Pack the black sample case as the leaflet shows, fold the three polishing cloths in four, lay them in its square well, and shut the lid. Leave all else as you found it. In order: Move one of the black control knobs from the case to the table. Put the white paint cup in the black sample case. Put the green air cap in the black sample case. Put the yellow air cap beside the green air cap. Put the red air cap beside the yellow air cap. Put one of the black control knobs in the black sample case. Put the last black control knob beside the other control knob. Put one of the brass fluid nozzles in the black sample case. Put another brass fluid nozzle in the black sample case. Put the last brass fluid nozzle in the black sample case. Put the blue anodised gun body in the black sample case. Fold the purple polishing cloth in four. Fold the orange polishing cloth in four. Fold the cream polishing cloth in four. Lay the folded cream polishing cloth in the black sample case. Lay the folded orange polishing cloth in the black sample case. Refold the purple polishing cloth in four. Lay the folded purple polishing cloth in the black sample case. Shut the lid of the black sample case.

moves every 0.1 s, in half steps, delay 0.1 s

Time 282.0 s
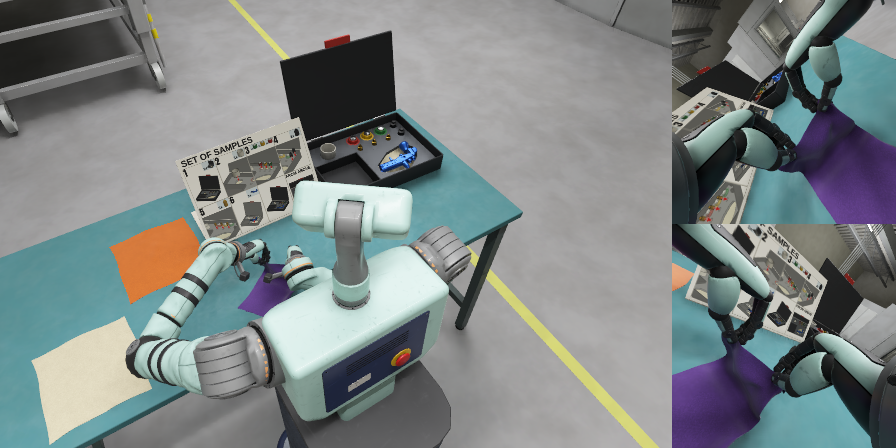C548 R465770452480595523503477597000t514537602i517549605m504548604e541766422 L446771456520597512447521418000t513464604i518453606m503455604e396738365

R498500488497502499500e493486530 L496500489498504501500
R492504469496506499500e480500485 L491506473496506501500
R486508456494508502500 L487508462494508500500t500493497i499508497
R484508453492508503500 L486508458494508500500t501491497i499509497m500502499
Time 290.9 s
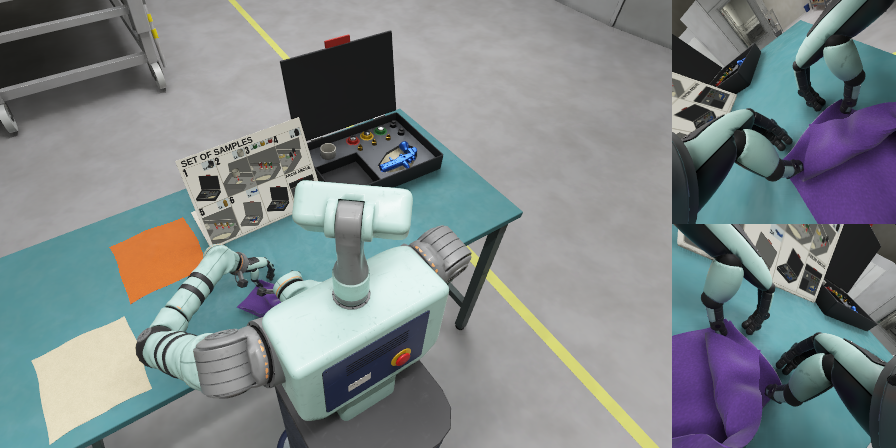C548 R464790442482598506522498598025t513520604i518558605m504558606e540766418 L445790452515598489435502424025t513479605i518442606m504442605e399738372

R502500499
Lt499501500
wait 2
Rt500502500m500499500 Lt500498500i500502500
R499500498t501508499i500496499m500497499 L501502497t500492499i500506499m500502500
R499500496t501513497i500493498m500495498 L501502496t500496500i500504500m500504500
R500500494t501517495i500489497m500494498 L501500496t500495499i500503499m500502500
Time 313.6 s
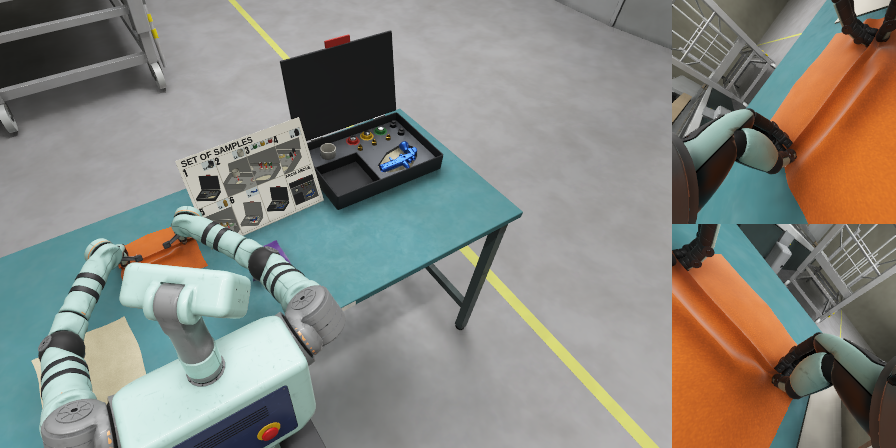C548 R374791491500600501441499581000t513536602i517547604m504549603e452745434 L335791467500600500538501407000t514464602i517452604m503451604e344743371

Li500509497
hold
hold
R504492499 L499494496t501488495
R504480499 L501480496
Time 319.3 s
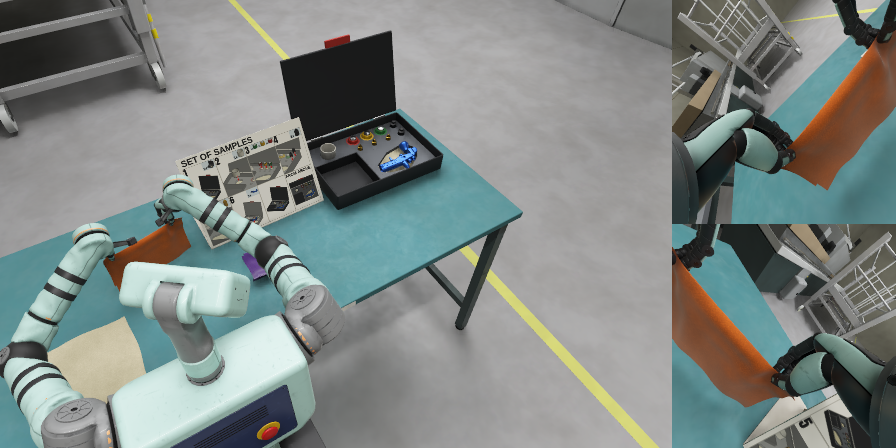C548 R376753478500600501422499563000t513536603i519547605m504549604e457740439 L345753445499600502560502420000t513463602i518452604m504452604e330735361

R494492475498474501500 L526492451497474499500
R493494473498474501500 L529496453497474499500
R493496473500474500500 L531496454498474501500
R493498473500474500500 L532496456498474501500e489450504
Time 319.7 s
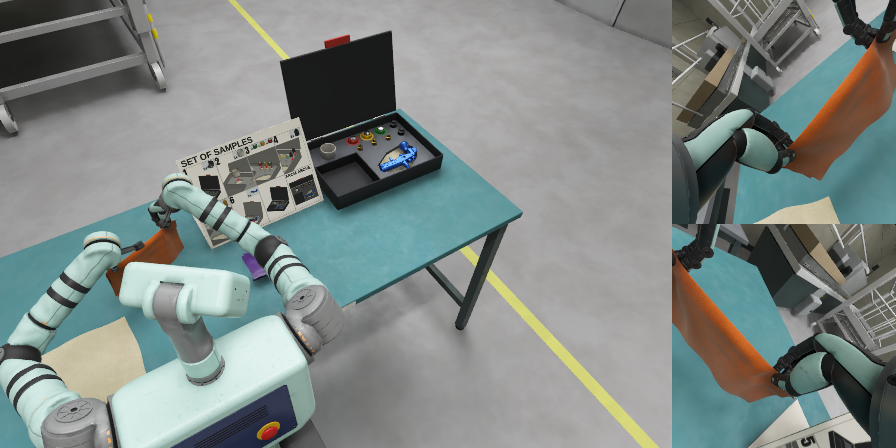C548 R374752473500600500412500547000t513536603i519547605m504549604e457740439 L350752434500600501574501433000t513463602i518452604m504452604e328733359

R495500472500474500500 L532498456498474501500e487430506
R495500472500474500500 L531498454497474499500e489420506
R494498475498476501500 L528498457497476499500e496424508
R495496478498480501500 L522498465497480499500e503432508
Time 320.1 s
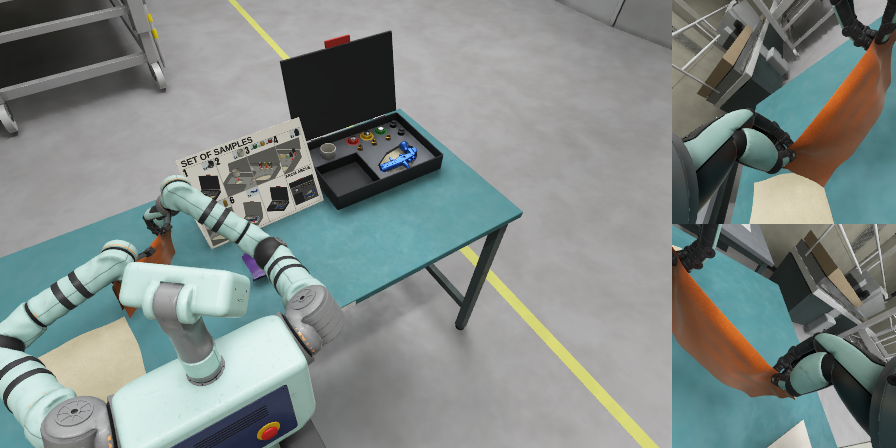C548 R373752468500600501405500530000t513536603i519547605m504549604e456741438 L356752426499600501585501447000t513463602i518452604m504452604e325718360

R497498484500486500500 L517498475497486499500e504450507
R499498490501492502500 L511496482497490499500e504468505
R500498494 Le503486503
R501496497500498500500
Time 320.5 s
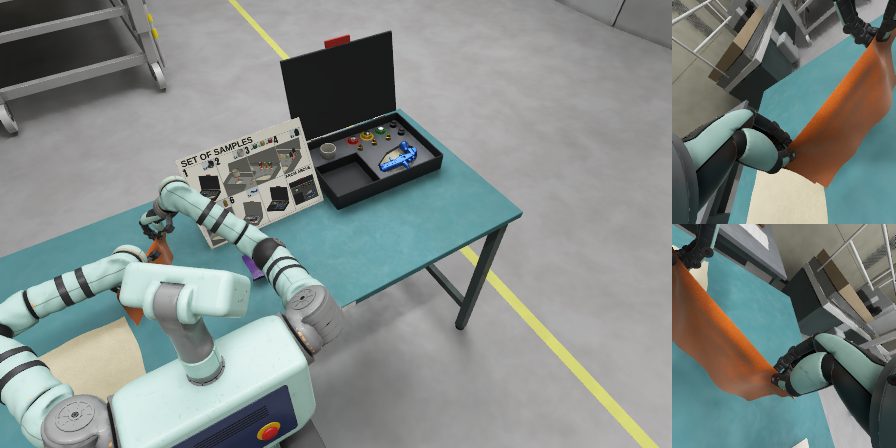C548 R371752464499600500401499517000t513536603i519547605m504549604e456741438 L360752419499600500592501460000t513463602i518452604m504452604e325706361

R502496499 L501496497500500500500
hold
hold
hold
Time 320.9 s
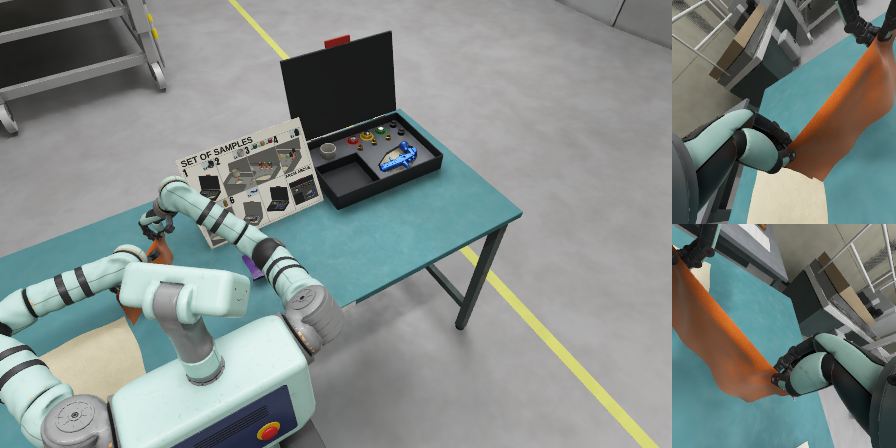C548 R371752463500600500401499516000t513536603i519547605m504549604e455741438 L360752419500600500592500460000t513463602i518452604m504452604e325706361

hold
hold
hold
hold
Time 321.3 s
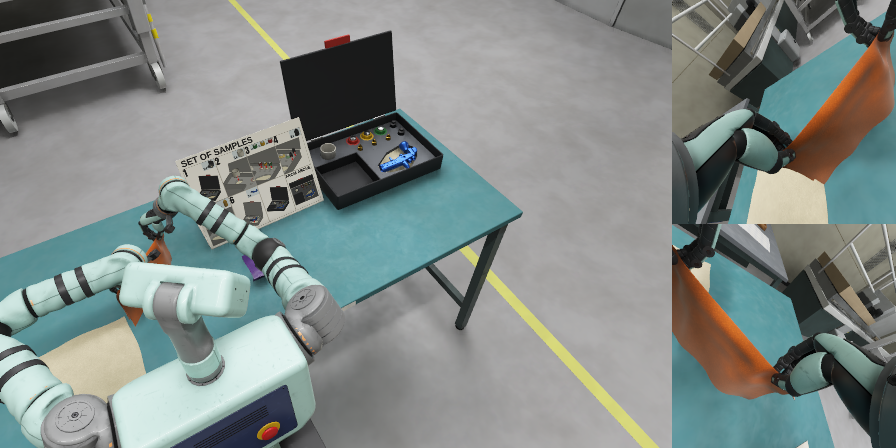C548 R371752463499600500401499516000t513536603i519547605m504549604e455741438 L360752419500600500592500460000t513463602i518452604m504452604e325705361

hold
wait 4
R504502499 L503502497500506500500
R504508499 L503508497500514500500e493518492
R502508499 L501510497500516500500e492516490
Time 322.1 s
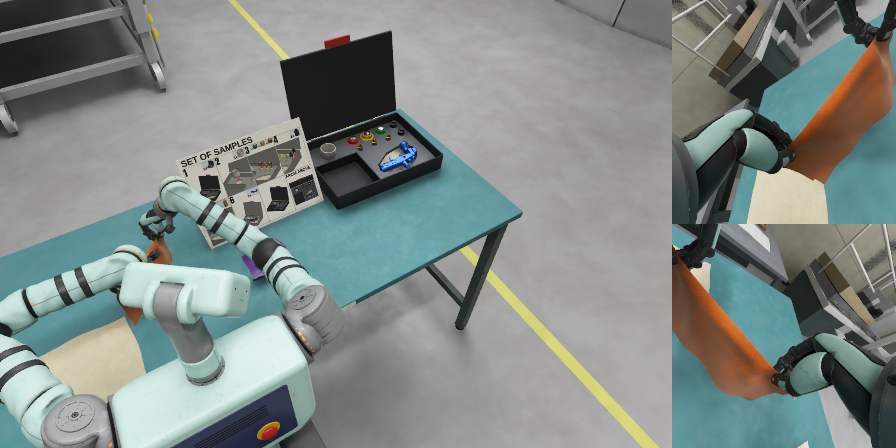C548 R371752463499600500401499516000t513536603i519547605m504549604e456742438 L360752419500600500592500460000t513463602i518452604m504452604e325706361

R502508499 L501510497500516500500e492518490
R506510498 L505510496500516500500e493526492
R509512497 L509510497500516500500
R518514496 L517514494500514500500
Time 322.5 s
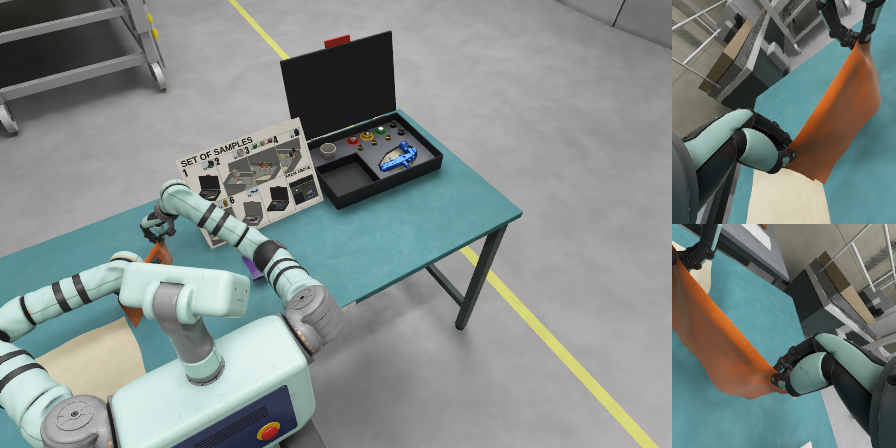C548 R371755463500600500401500516000t513536603i519547605m504549604e456743437 L361756418500600500586500448000t513463602i518452604m504452604e324710358

R525514494 L525518492500514500500
R531518492 L530520490500514500500
R535520492 L534520489502514499500
R535524492 L534524489500510500500
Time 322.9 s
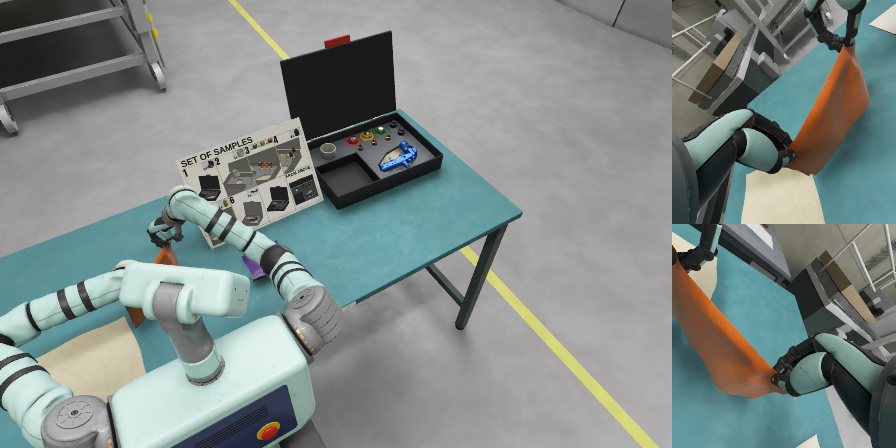C548 R376760462499600500401499516000t513536603i519547605m504549604e461748437 L365760417500600500580500439000t513463602i518452604m504452604e324714359

R535526491 L535526491
R535528492 L535526491500504500500
R535528492 L535528491
R535528491 L534530489500504500500
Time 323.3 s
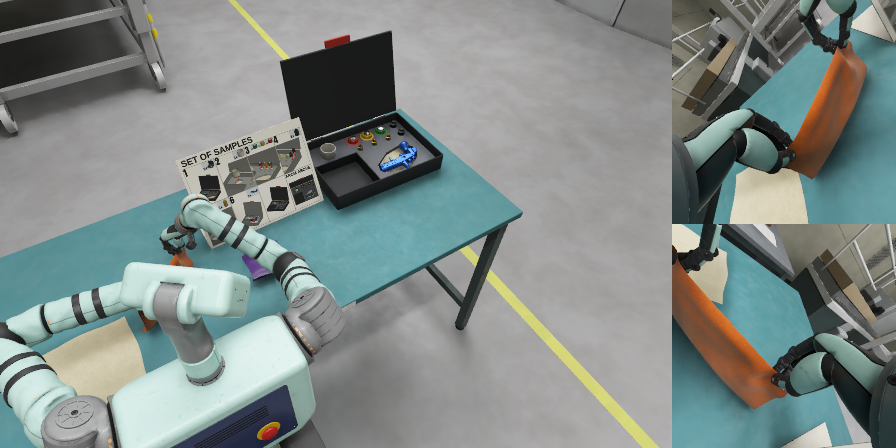C548 R383766460499600500401499516000t513536603i519547605m504549604e469754436 L372766416500600500576500435000t513463602i519452604m504452604e327718362

R535528491 L534528489e517530513
R533528491 L534528489500502500500
R533528491 L534528489500504500500
R535530491 L532530489
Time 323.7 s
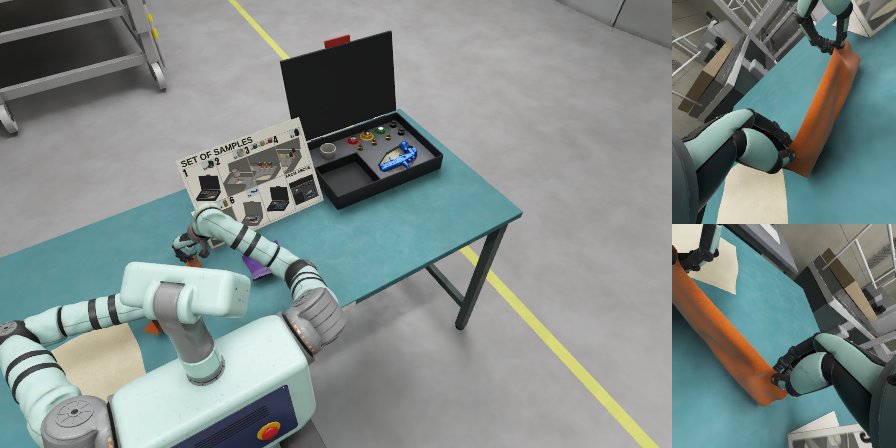C548 R391773459499600500401499516000t513536603i519547605m504549604e476760434 L380773414499600500575500434000t513463602i519452604m504452604e331723366

R533530491 L532528489500504500500
R531528492 L532528489
R531526492 L530526490502502499500
R527524493 L527524491501502497500
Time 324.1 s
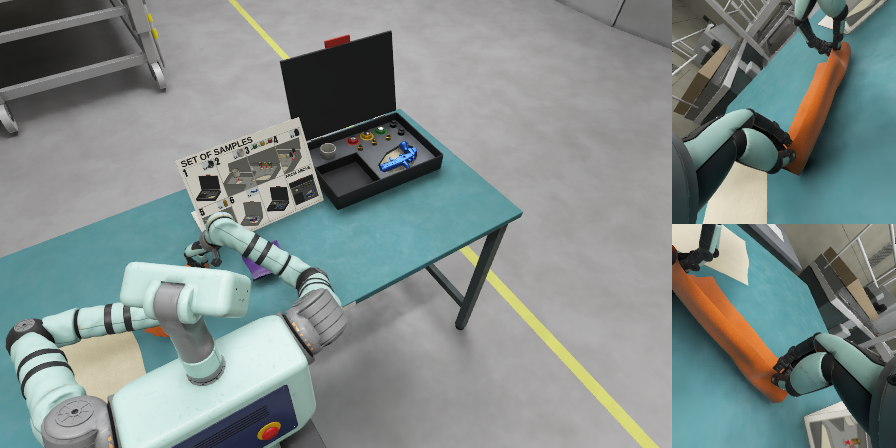C548 R398780457499600500401499516000t513536603i519547605m504549604e484765431 L387780412499600500573501432000t513463602i519452604m504452604e335728370

R523522492 L525522492e515540501
R517518494 L523518492500502500500e520596479
R513512496 L515514493e529642448
R509508497 L504510494e532624443
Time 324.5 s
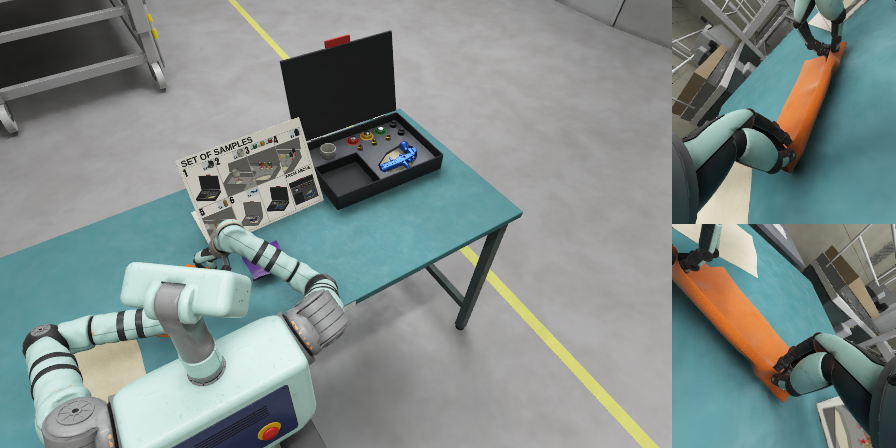C548 R403785456499600500401499516000t513536603i519547605m504549604e489768428 L392785411500600500572500431000t513463602i518452604m504452604e340739369

R507504496 L503508495e530582458
Le520544477
hold
R500498500
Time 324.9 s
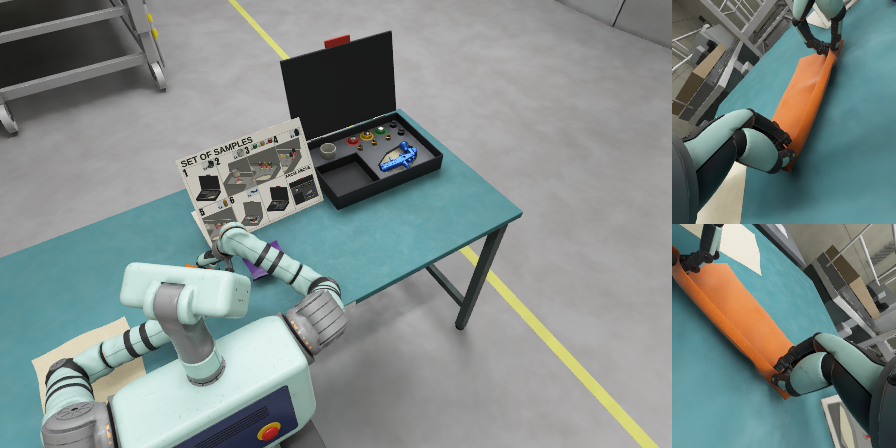C548 R404787455499600500401499516000t513536603i519547605m504549604e490769427 L393787411500600500572500431000t513463602i518452604m504452604e345758361

hold
L499496496
R496502499 L495500497500498500500
R492506501 L491504499e494502494
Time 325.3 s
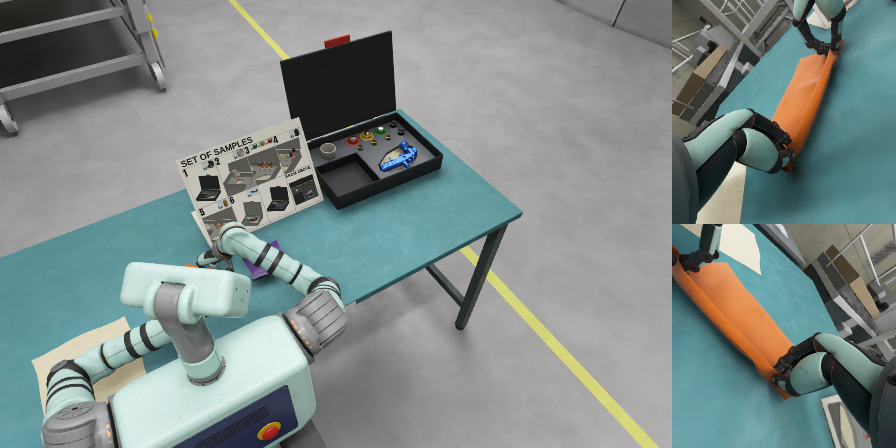C548 R404787455499600500401499516000t513536603i519547605m504549604e490769427 L393788411500600500572500431000t513463602i518452604m504452604e345758360

R490506501 L491506499e490498495
R490506501 L491506499i499509497e490496495
R492502501t501509497i498492497m500496499 L491504499t501493498i499507498m500503499
R492500501t500499500i499499499m499500500 L491500499t500503501i499500500m500498500
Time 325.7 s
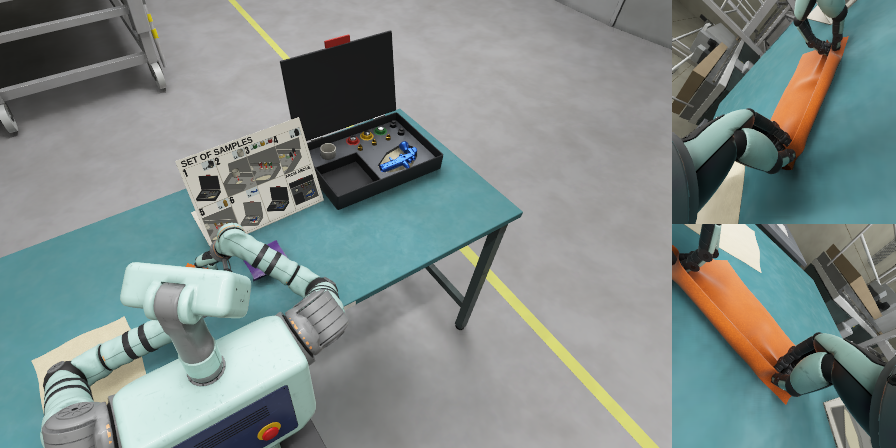C548 R402789456499600500401500516000t513536603i519547605m504549604e488770426 L391789411500600500573500432000t513463602i519452604m504452604e344758359

R492498501t500490501i499506500m500505500 L491498499t500511502i499495501m500495501
R492498501t500492501i500504500m500503500 L493498498t500510502i499496501m499496501
R494498500t499488501i500509501m500507501 L494498500t500513502i500491501m499492501
R495496497t500491501i500507501m500506501 L496496499i500494500m500494500
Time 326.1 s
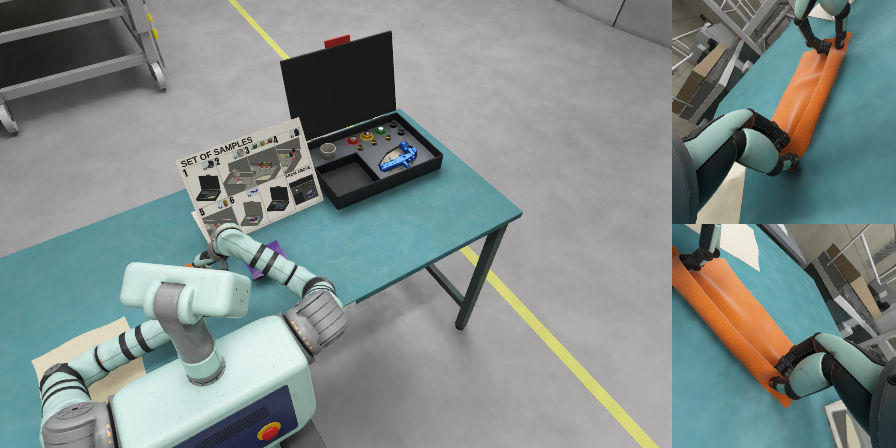C548 R400790456500600500401500516006t513531604i518550605m503551605e487769427 L389790411500600500573500431007t513469603i518449605m504449605e343758358

R497496497i500505500 L497496499t500505500
R497496499t500497500
L499498498
hold
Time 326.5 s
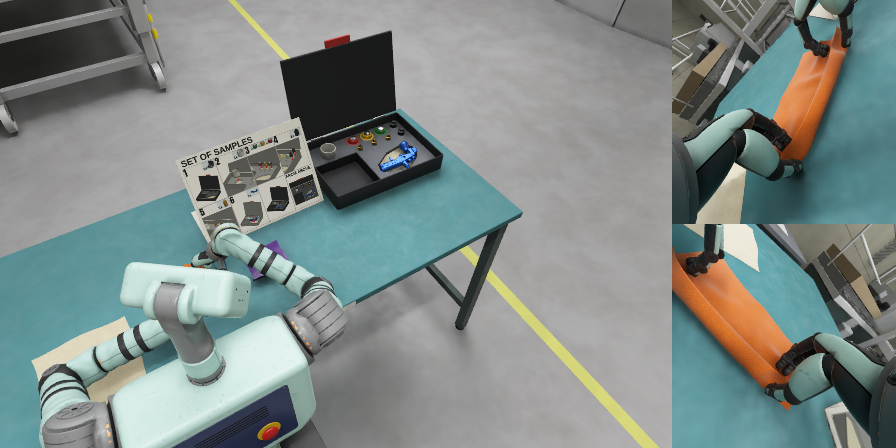C548 R399790457500600500401499516023t513521605i518557605m504557606e486769427 L388790412500600500573500431023t513479605i518443605m504442605e342758358

hold
hold
R499484498i500501500m500501500 L499482498t500501500i500499500
R497472499t500499500m500502500 L497470499t500502500m500499500e487470517
R497468499i500501500 L497466499i500499500e481450525
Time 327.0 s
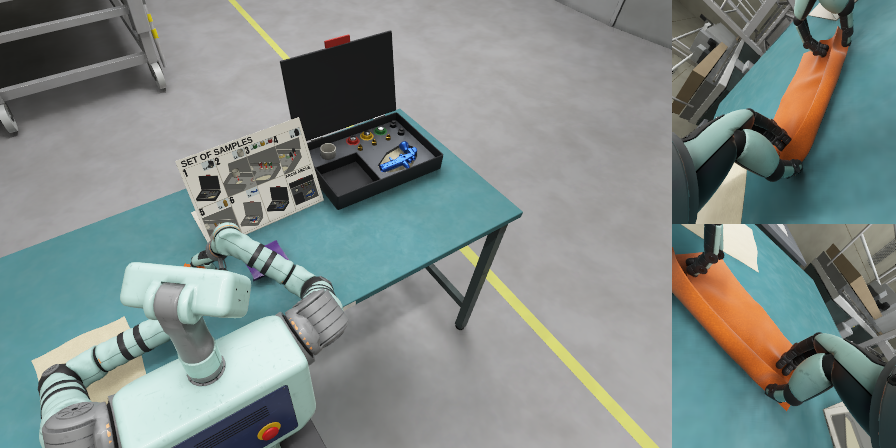C548 R399789457499600500401499516024t513521604i518558605m504557606e486769427 L388790412500600500573500431024t513479604i518443605m504442605e342757358

R497468499t500498500i500501500 L497468499t500502500i500498500m500498500e481444525
R499468498i500501500 L498468501m500499500e483444525
R501470497500502500500t500498500i500502500m500502499 L497470505500502500500t500502500i500498500m500498500e485452520
R506476498498512501500 L492474515499510498500e489486497
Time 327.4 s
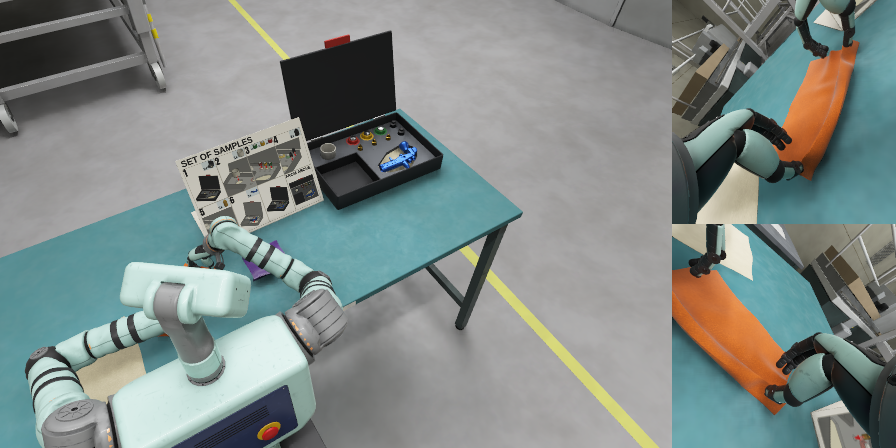C548 R398782457499600500401499516027t513520604i518559605m504559606e485766430 L387782412500600501573501431028t513481604i518440605m504440605e338745364

R509480497496522501500t500498500i500502500m500502500 L489480523501518497500t500502500i500498500m500498500e491516480
R513484494496526501500 L486484528501522497500i500499500e492524475
R513486494498526501500t500498500i500502500m500502500 L485484530503522497500t500502500i500498500m500498500
R513484496498526501500 L483484533503522497500i500499500
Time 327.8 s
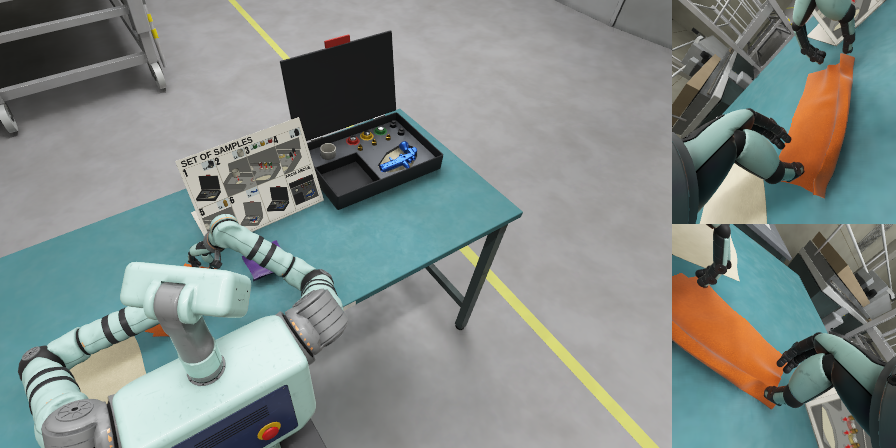C548 R400778456498600498405499530031t512518604i518561605m503561605e486766430 L385778417501600500564500423031t513483604i518439605m504438605e336745362

R516486497496526501500t500498500i500502500m500502500 L484486535503522497500t500502500i500498500m500498500
R516486497496528501500 L484484535503522497500
R513486496496528501500t500498500i500502500m500502500 L484484535503522495500t500502500i500498500m500498500
R513486496496526501500 L483484533503522495500m500499500
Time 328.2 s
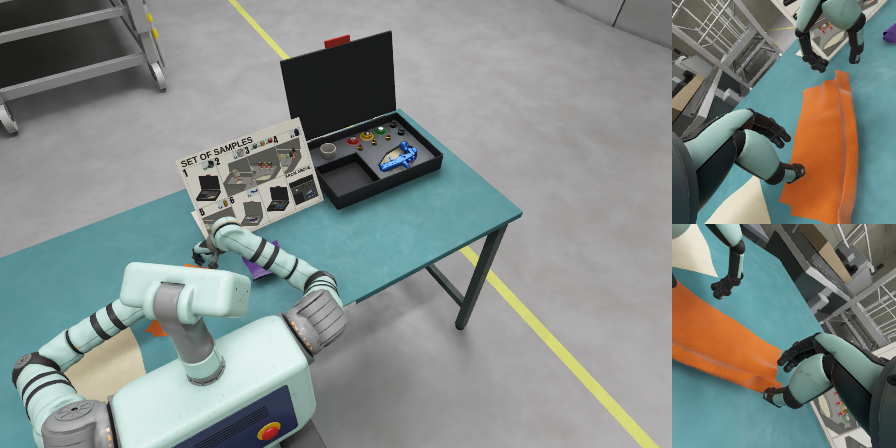C548 R403776456497600496412499547034t512516604i518563605m503563605e488766430 L382776425504600501552499415035t513484604i518437605m504437605e333745359

R515486495496526501500t500497500i500502500m500502500e498506494 L485484532503522497500t500502500i500498500m500498500
R513486496498526501500e494508494 L486486534503522497500m500499500
R509488497498526501500i500502500m500502500 L489490535503522497500t500502500i500498500m500498500
R504494499497528503500i500501500 L495494535503528495500i500499500m500499500
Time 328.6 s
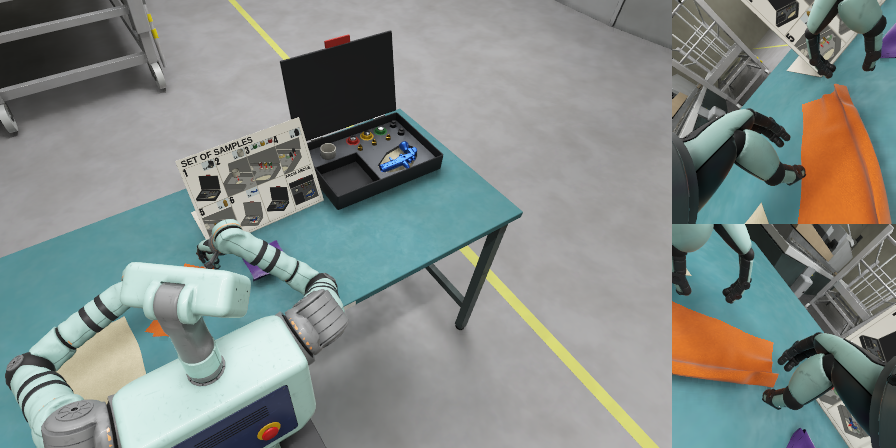C548 R406773455495600495425500566039t512513604i518565605m503565605e488768428 L378773434507600502534499406039t512486604i518435605m504435605e331743358

R500500500499530503500t501498500i500502500 L501500535503534495500t500502500i500498500m500498500
R496504499499532504500i500501500m500501500 L506502536503534495500i500499500m500499500
R494504500499532504500t500498500i500502500m500502500 L506504536501534496500t500502500i500498500m500499500
R492506501499532504500i500501500m500501500 L508506535501534496500i500499500m500499500
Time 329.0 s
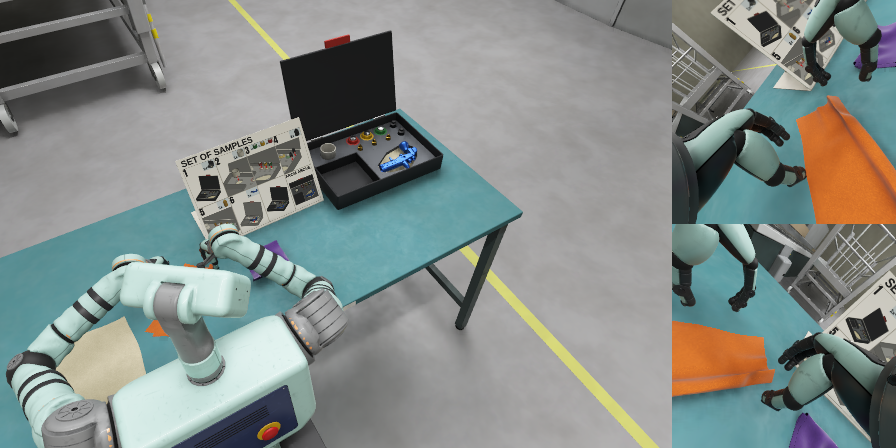C548 R406773456491599494440499580042t513512604i518567605m503567605e486770426 L377773441510599501514499401042t512488604i518433605m504433605e332742359

R492506501499532504500t500498500i500502500m500502500 L508506537503534495500t500502500i500498500m500498500
R494504500499532504500i500501500m500501500 L506506538502536493500i500499500
R494504500499532504500t500498500i500502500m500502500 L508504535500536494500t500502500i500498500m500498500
R492506501499532503500i500501500 L508504535501534496500i500499500m500499500
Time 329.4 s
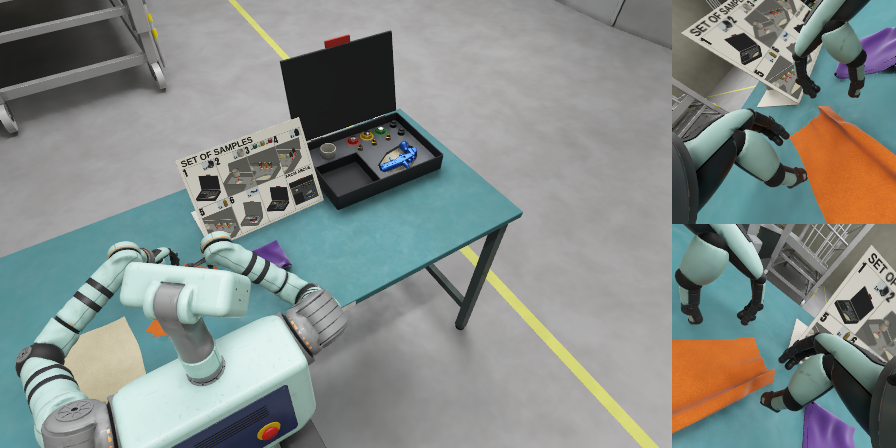C548 R404775456486599496462498592046t513510604i518568605m503569605e481772423 L379775450514599498488500401045t512490604i518432605m504431605e336742364

R492504501501530502500t500498500i500502500 L508506535503534497500t501502500i500498500m500499500
R494504500501528504500t500499500i500501500m500501500 L506504532503530497500i500499500m500499500
R496502499499524504500 L506502525501524497500
R498500501501516502500e489498499 L504500520501518497500
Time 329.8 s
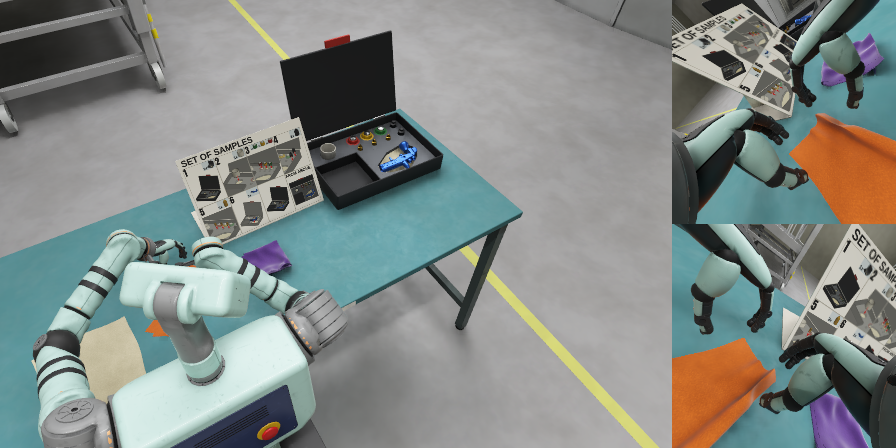C548 R403777457483599499485498599049t513508604i518570605m503570605e474775418 L380777458517598494462501408049t513491604i518430605m504430605e343741371

R497500499501510502500e499492509 L504500511501512497500
R499498498500506500500 L503498503500506500500
hold
hold
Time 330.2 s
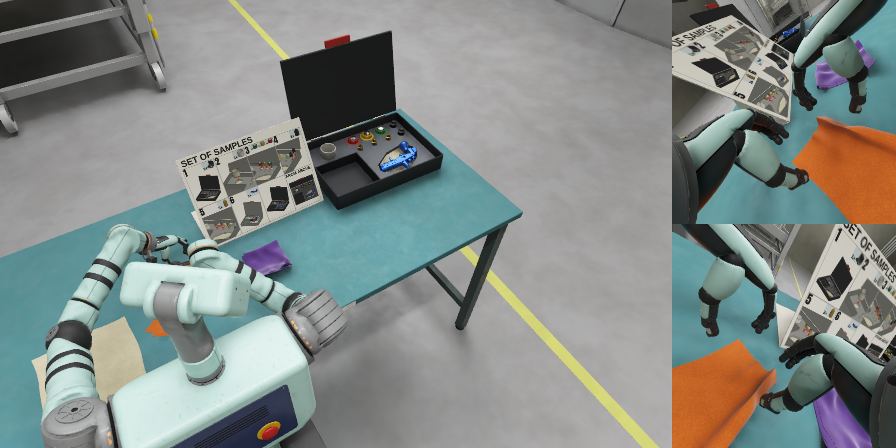C548 R402777458481598501497499600049t512508604i518570605m503570605e472774417 L381777463518598492450502413050t513492604i518430605m503430605e348739375

hold
hold
R501500497 L499500498
Re511486507 Le511494501
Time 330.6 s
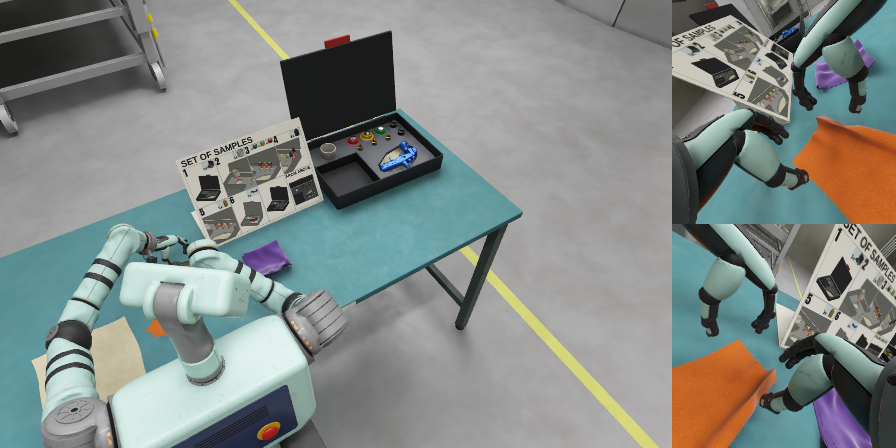C548 R402777457481598501497499600049t512508604i518570605m503570605e472774417 L381777463517598492450502413050t513492604i518430605m503430605e348739375

Re517474507 L501498497e517484501
R501498497e520464504 Le523476499
Re522462501 Le527474499
R502498499e519460500 Le530472501
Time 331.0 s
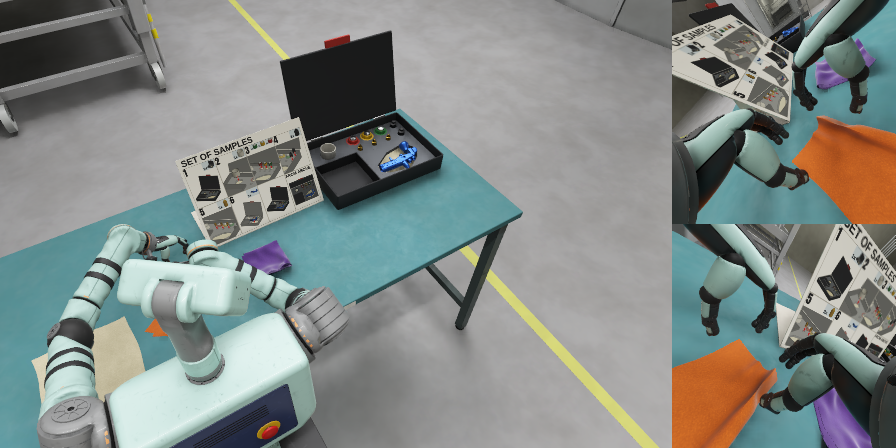C548 R402778457482598501497498600049t512508604i518570605m503570605e475770418 L381777463518598492450502413050t513492604i518430605m503430605e350736375

R502496499e517462501 L501498497e528472501
Re513470500 L499496498e522476501
R499496498 Le515486501
R499496498
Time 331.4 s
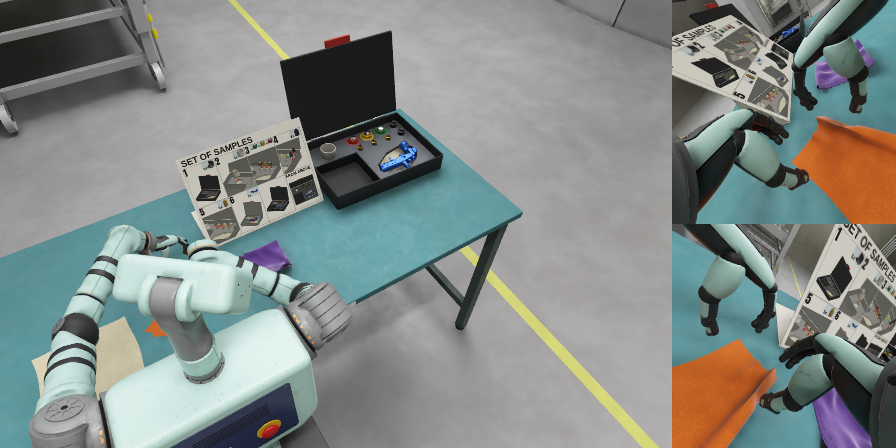C548 R402777457482598501497499600049t512508604i518570605m503570605e479762417 L381777463518598492450502413050t513492604i518430605m503430605e355731374

hold
hold
hold
R501496497501500502500 L503496497
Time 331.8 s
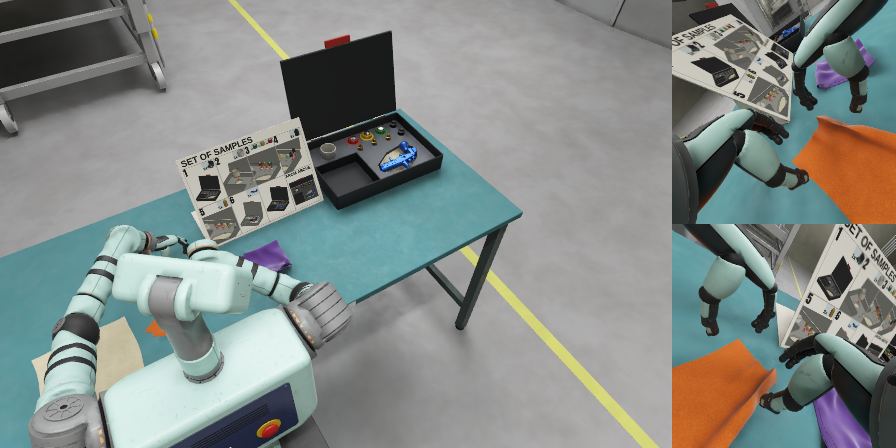C548 R402778458482598501497499600049t512508604i518570605m503570605e479762417 L381777463517598492450502413050t513492604i518430605m503430605e356730374

R501504502502498506500 L506504498504500505500
R500510506506494511500t500499500i500501500m500501500 L510512499508500510500t500501500i500499500m500499500
R503512508506494513500 L513514500508500512500
R502514506504494513500 L511514503508500512500
